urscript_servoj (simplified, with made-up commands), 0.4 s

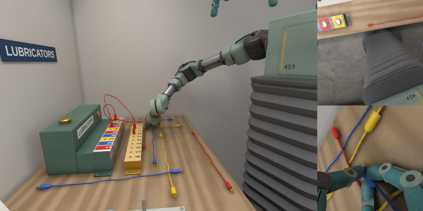R joints 50 64 -85 85 70 -111 -9, 381 -645 16, -12 -76 -64, 10 64 -77, 12, tips 0 -18 147, 10 -2 142, -13 3 145. L joints 129 9 -85 85 -97 129 -53, 383 -23 518, 0 0 -100, 0 -100 0, 142, tips 0 82 147, 71 -41 147, -71 -41 147. Torso joints 477. Base. Camera 761 344 384, -39 -89 -23, -91 41 -3
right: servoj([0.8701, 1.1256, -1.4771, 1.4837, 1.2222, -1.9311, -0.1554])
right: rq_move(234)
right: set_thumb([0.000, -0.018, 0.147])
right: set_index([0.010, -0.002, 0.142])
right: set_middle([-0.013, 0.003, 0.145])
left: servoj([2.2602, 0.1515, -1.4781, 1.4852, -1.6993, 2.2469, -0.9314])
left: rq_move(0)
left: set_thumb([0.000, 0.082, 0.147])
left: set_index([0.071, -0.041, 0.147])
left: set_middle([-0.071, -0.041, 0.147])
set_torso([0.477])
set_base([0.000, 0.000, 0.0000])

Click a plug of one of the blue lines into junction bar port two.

right: servoj([0.8817, 1.1401, -1.4716, 1.5063, 1.2388, -1.9544, -0.1524])
right: rq_move(255)
right: set_thumb([0.000, -0.015, 0.145])
right: set_index([-0.006, -0.002, 0.134])
right: set_middle([0.005, -0.002, 0.134])
set_base([0.000, 0.000, 0.0003])
